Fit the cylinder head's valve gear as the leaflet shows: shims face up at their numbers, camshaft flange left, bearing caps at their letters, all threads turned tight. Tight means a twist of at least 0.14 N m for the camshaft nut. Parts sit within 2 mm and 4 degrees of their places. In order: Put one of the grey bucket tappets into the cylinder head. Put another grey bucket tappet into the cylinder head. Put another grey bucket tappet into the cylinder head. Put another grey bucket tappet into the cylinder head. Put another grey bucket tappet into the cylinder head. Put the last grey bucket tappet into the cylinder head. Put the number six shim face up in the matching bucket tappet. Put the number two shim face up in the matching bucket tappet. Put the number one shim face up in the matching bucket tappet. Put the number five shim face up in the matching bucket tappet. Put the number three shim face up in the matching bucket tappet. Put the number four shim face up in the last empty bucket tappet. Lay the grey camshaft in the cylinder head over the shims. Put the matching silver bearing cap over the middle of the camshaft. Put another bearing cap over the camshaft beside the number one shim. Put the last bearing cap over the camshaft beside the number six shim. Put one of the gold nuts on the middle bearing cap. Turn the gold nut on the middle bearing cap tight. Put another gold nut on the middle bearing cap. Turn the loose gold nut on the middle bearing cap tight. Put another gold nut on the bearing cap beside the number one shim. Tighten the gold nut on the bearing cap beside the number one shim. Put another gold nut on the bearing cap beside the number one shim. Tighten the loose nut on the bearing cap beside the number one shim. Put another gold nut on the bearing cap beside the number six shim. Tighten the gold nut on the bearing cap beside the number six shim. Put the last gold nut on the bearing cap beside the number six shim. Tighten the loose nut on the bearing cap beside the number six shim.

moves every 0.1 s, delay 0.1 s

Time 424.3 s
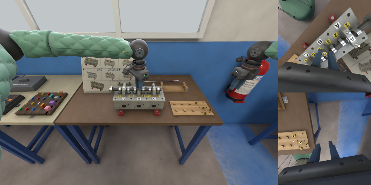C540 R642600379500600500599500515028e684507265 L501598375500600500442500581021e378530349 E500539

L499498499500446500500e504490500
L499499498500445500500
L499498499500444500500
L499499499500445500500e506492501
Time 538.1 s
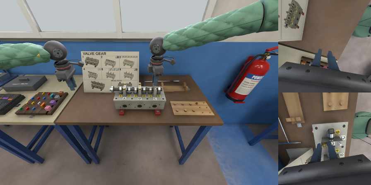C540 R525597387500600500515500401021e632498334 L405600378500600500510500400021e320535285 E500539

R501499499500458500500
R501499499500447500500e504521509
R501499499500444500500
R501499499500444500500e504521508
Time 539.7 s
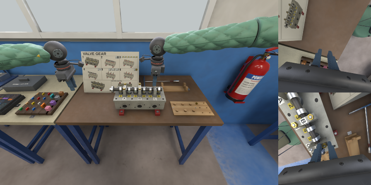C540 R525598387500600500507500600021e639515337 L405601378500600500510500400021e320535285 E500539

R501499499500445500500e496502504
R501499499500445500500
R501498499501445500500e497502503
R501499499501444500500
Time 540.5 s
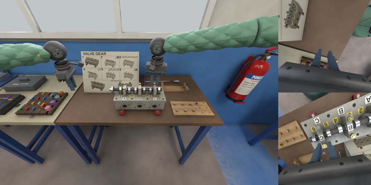C540 R525597387500600500400500503021e639515337 L405601378500600500510500400021e320535285 E500539

R501498499500449500500e495502504
R501499499500467500500
hold
R501499499500498500500
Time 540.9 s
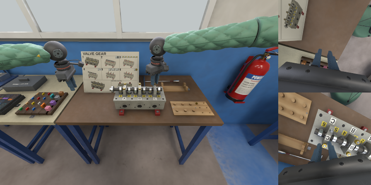C540 R525597387500600500421500439021e639515337 L405601378500600500510500400021e320535285 E500539

R501499499500500500479
hold
hold
hold
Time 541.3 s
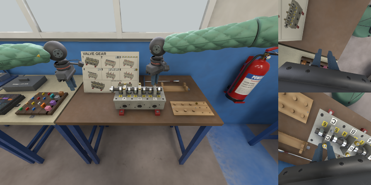C540 R525598387500600500422500437013e638515337 L405601378500600500510500400021e320535285 E500539

R501498499500503500500
R501498499500522500500
R501498499500543500500e494493502
R501499498501554500500
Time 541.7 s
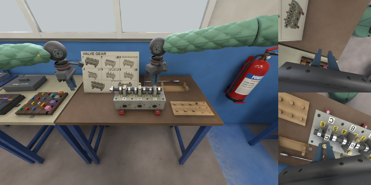C540 R525598387500600500411500455012e638514337 L405601378500600500510500400021e320535285 E500539

R501499498501556500500e492490501
R501498498500556500500
R500498498500556501500
R500498498500555501500e490488501
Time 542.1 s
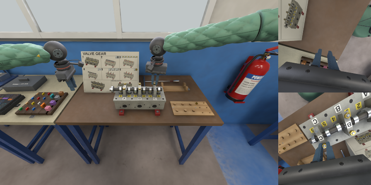C540 R525598387500600500406500533012e636508336 L405601378500600500510500400021e320535285 E500539

R500498498500555500500
R500498498500556500500e489490502
R500498499500555501500
R500498499500555501500e491493502
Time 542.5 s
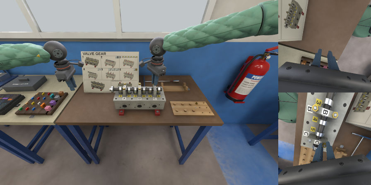C540 R525597387501600501458500591012e633501334 L405600378500600500510500400021e320535285 E500539

R500499499500556501500e494499504
R500498499500556501500e496504505
R500498499500555501500e497505505
R500498499500557501500e497505505
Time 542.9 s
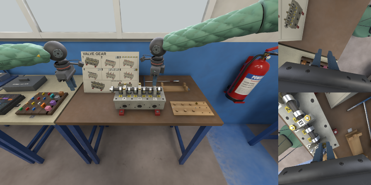C540 R526598387501600500536500593012e632498334 L405601378500600500510500400021e320535285 E500539

R500498499500557501500e497505505
R500498500500556501500e497506505
R500498500500555501500e498505504
R500498500501556501500e498505504
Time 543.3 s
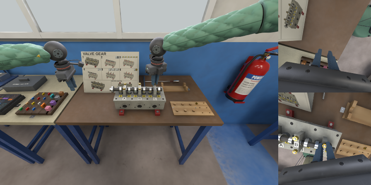C540 R526598387500600500593500538012e632498334 L405601378500600500510500400021e320535285 E500539

R500498500501556500500e497504505
R500498500500556500500e496504505
R500499500500555501500e497504504
R501499500501555501500e497504504
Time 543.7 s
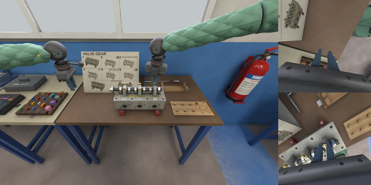C540 R525598387500600500591499459012e632498334 L405601378500600500510500400021e320535285 E500539

R501499500501556500500e497505505
R501498500501556500500e497505505
R501498500500553500500e497504504
R501498499500533500500
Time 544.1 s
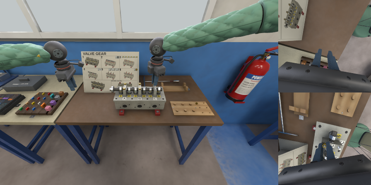C540 R525598387500600500535500406012e632499334 L405601378500600500510500400021e320535285 E500539

R501498499501514500500
hold
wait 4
R502498499
hold
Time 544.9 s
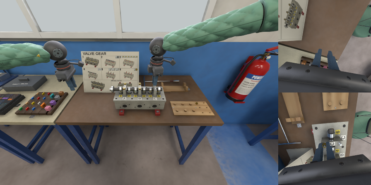C540 R525598387500600500515500401012e632498334 L405600378500600500510500400021e320535285 E500539

hold
R502498499500500500510
R502498499500500500509
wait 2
R501498499500488500500e500511507
